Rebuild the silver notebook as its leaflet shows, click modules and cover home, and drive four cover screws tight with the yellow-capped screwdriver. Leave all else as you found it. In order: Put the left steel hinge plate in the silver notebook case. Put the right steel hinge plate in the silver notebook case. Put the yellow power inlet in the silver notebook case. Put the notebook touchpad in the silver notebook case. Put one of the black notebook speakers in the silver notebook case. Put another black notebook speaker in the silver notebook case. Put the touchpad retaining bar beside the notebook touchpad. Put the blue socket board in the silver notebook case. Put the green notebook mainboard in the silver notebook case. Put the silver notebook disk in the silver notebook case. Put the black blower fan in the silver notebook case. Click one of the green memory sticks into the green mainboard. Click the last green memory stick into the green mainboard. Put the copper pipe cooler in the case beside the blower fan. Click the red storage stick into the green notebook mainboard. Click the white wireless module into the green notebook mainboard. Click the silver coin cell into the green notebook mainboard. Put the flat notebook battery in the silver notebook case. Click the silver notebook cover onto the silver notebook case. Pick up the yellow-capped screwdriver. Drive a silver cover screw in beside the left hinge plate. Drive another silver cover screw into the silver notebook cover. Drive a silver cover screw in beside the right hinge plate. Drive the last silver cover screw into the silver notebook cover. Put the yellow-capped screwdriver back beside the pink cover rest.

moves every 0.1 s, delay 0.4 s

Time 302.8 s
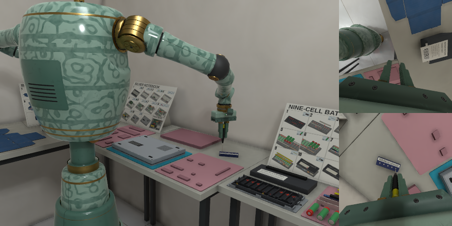C513 R563603574501600500407500464014e543516512 L353579622500600500475500597022e294492595

R500496500
R500496500
hold
hold
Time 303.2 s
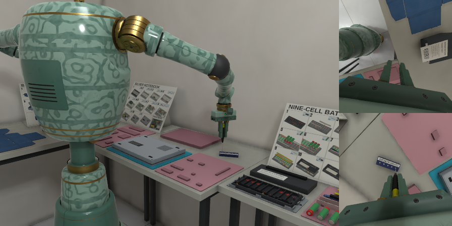C513 R563602574501600500407500464014e543515512 L353579622500600500475500597022e294492595

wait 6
R500500499
R500501499
R500503499
R500504500
R500503500
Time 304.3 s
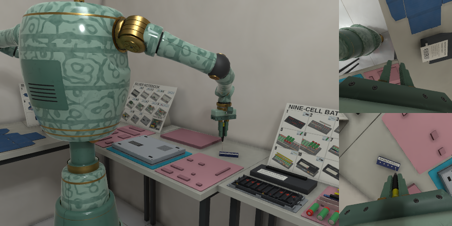C513 R563601574501600500407500464014e544515512 L353579622500600500475500597022e294492595

R500502500
hold
hold
hold
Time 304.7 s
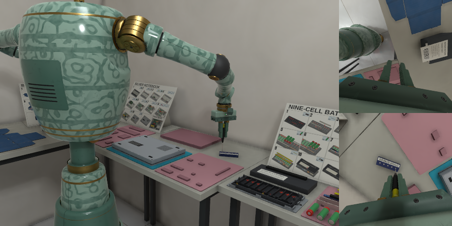C513 R563603574501600500407500464014e543516512 L353579622500600500475500597022e294492595

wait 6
R499498500
hold
R500498500
R500498500501500501500
R500497500
R500496499500500500500
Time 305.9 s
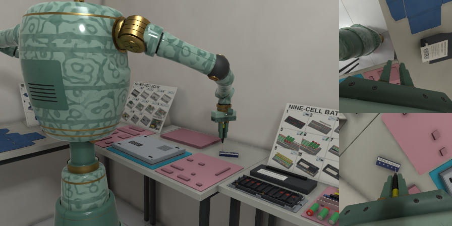C513 R563603574501600500407500464014e543516512 L354579622500600500475500597022e294492595

R500496499
R500497500
hold
hold
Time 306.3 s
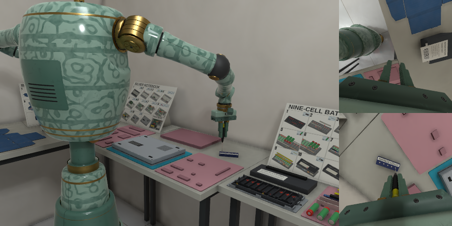C513 R563602574500600500407500464014e544515512 L354579622500600500475500597022e294492595

hold
hold
hold
hold
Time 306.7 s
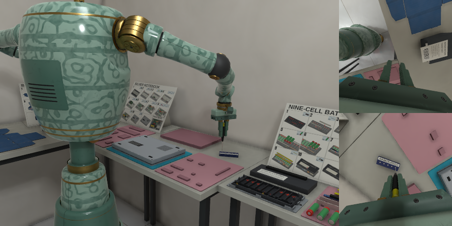C513 R563601574500600500407500464014e544515512 L353579622500600500475500597022e294492595

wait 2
R500501499
R500502500
R500503500
R500503500
R500504500
R500503500
R500502499
hold
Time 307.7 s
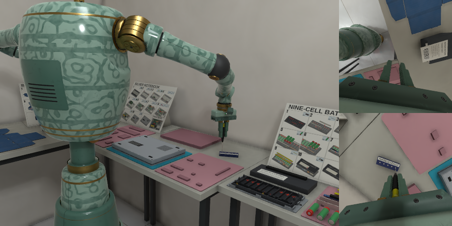C513 R563602574500600500407500464014e543516512 L353579622500600500475500597022e294492595

hold
hold
hold
hold
